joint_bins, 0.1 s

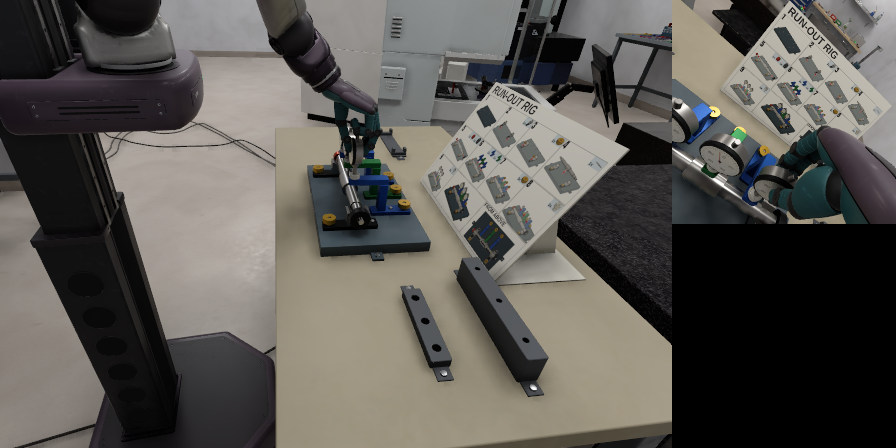R joints 56 49 53 136 37 -39 -65, 445 -39 1045, 4 -3 -100, 100 -6 4, 15, tips 15 36 126, 21 66 128, 2 65 130, -10 40 66, -22 39 60. Torso joints 880. Base. Camera 241 -740 1331, 20 81 -55, 98 -22 4

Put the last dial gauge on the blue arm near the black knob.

128 130 127 128 126 127 128 0 128 128 128 128 128 128 128 128 128 128 128 128 128 128 128 128 128 128 128
